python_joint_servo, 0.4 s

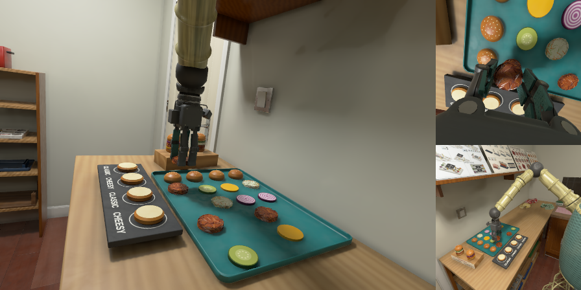R joints 129 9 42 104 -51 -50 66, 691 45 103, 0 0 -100, -6 -100 0, 51. Torso joints 672. Base. Camera 415 -539 285, 54 81 -21, 84 -53 14
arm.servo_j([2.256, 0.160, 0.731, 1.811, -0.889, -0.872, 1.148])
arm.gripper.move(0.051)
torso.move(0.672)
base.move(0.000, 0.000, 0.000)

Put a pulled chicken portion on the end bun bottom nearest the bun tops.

arm.servo_j([2.306, 0.050, 0.792, 1.895, -0.857, -0.816, 1.297])
arm.gripper.move(0.049)
